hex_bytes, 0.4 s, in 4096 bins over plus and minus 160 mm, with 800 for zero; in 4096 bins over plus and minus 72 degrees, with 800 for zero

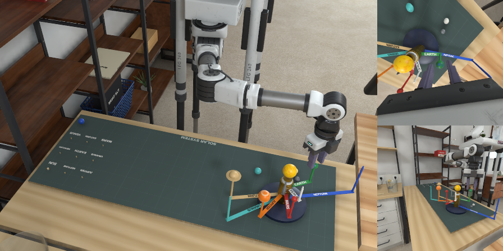R 404 899 841, 0 100 0, 86 0 52, 32. Base. Camera 1086, 0 66 75, 100 0 0

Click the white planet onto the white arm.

9BB8D07C07FF7FE798B54800800800
